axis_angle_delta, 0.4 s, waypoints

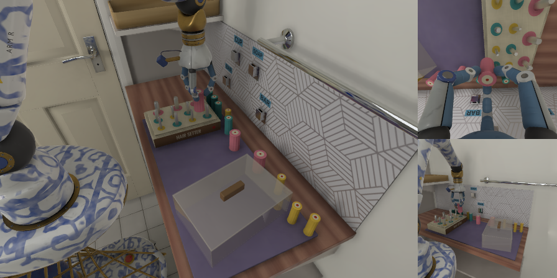R 446 260 166, 1 -1 -100, 28 96 -1, 27, tips 0 -22 145, 18 11 146, -19 11 145. Base. Camera 430 -358 523, 5 75 -66, 99 -10 -3

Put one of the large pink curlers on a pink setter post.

position: -1.2 11.8 0.3; rotation: 0.93 0.37 -0.04 0.7; gripper: 1.2; thumb: 0.0 1.1 -0.5; index: -1.4 -0.9 -0.7; middle: 1.4 -0.8 -0.7
base: 0.0 0.0 0.0
